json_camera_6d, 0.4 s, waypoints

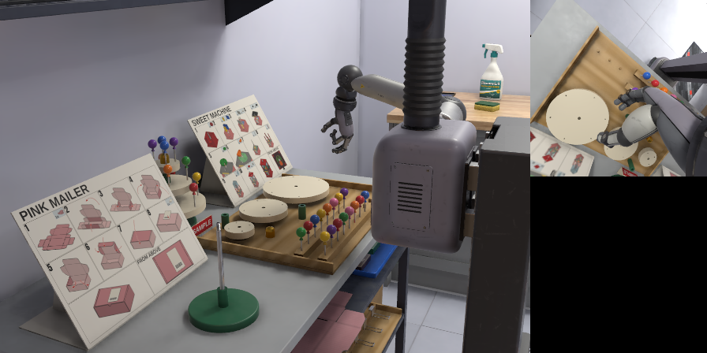R 190 -108 1732, -55 46 69, 51 85 -16, 54, tips 13 6 105, 20 73 106, 5 73 105, -9 34 55. Base. Camera 676, -3 -95 -32
{"arm": {"position": [0.190, -0.108, 1.732], "rotation": [0.661, -0.260, 0.704, 0.506, 0.848, -0.161], "gripper": 0.054, "thumb": [0.013, 0.006, 0.105], "index": [0.020, 0.073, 0.106], "middle": [0.005, 0.073, 0.105], "ring": [-0.009, 0.034, 0.055]}, "base": [0.000, 0.000, 0.000]}

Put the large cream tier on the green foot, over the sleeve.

{"arm": {"position": [0.184, 0.019, 1.784], "rotation": [0.659, -0.262, 0.705, 0.507, 0.847, -0.159], "gripper": 0.055, "thumb": [0.013, 0.006, 0.105], "index": [0.020, 0.073, 0.105], "middle": [0.005, 0.072, 0.105], "ring": [-0.008, 0.034, 0.055]}, "base": [0.000, 0.000, 0.000]}
